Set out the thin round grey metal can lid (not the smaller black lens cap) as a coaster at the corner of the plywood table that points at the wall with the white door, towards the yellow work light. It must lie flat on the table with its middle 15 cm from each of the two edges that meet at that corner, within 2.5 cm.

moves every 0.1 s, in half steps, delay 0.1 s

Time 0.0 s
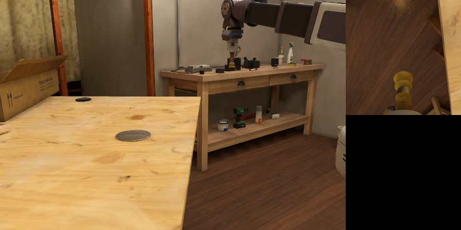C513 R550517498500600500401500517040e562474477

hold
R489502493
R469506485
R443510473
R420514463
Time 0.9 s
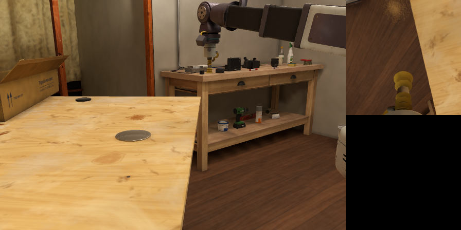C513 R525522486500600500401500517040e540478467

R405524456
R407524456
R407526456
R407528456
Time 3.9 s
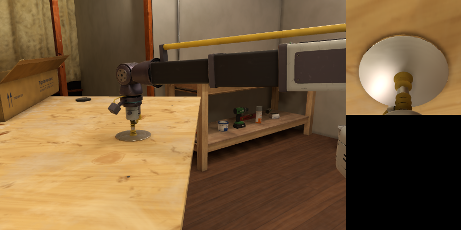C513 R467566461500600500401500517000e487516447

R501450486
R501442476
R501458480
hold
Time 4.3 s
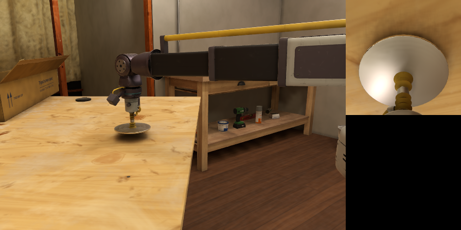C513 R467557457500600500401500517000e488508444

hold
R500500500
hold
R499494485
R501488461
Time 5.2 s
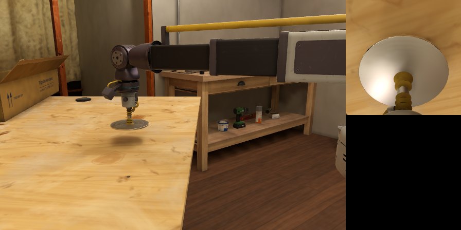C513 R467552441500600500401500517000e489504427

R502488394
R502492392
R503496390
R501500389
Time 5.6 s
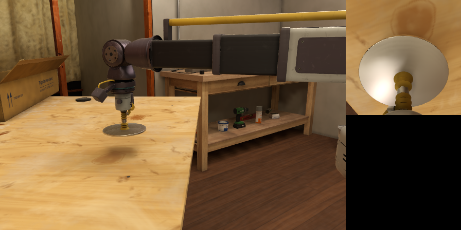C513 R467550419500600500401500517000e490502407

R500506391
R502510394
R502516394
R502524394
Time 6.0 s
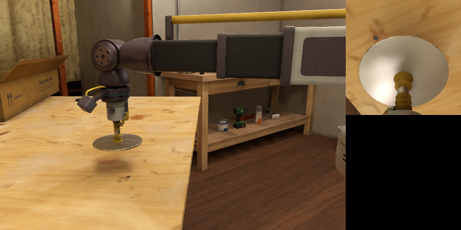C513 R467552396500600500401500517000e492504387

R501534404
R503540425
R502542447
R501542469
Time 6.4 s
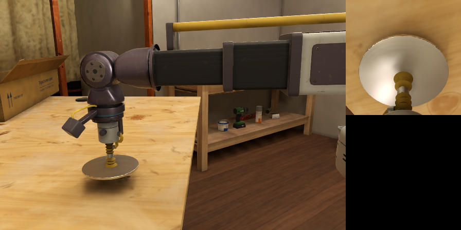C513 R468559378500600500401500517000e492511373

R499538485
R499530496
R500520500
hold
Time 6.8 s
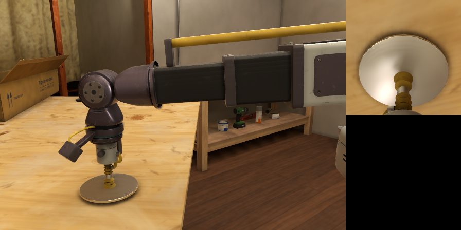C513 R468566375500600500401500517000e492516372

hold
R500504500500500500530
hold
hold
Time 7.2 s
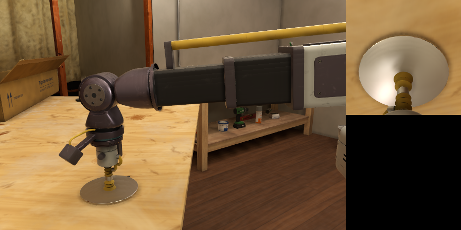C513 R468566375500600500401500517000e492516372

hold
hold
hold
R502490502
R502472500
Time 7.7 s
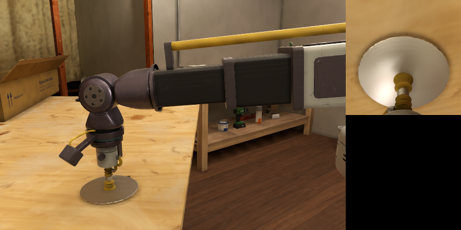C513 R468567375500600500401500517040e492516372

R504450499
R511426498
R519416498
R527414498
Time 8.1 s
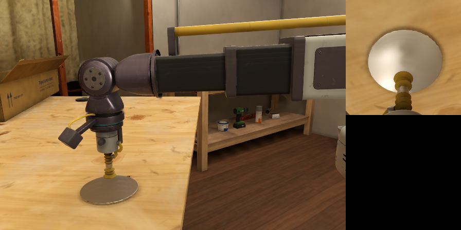C513 R469555375500600500401500517040e494504372

R536418496
R545422494
R548432495
R546446494
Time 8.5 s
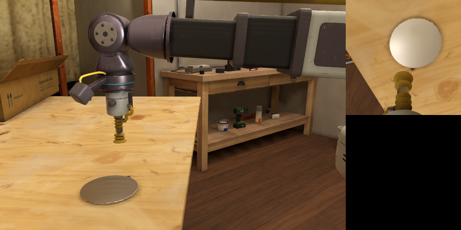C513 R477538374500600500401500517040e503491371

R531468497
R515486497
hold
R500500500
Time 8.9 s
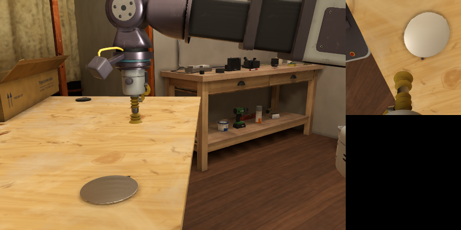C513 R483532373500600500401500517040e507487370

hold
hold
hold
hold
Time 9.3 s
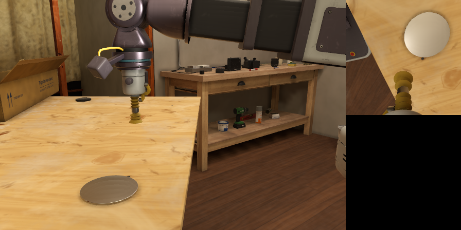C513 R483532373500600500401500517040e507487370

hold
hold
hold
hold
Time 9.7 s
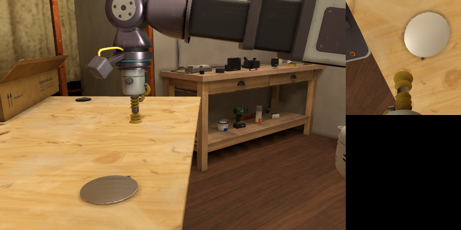C513 R482532373500600500401500517040e507487370

done
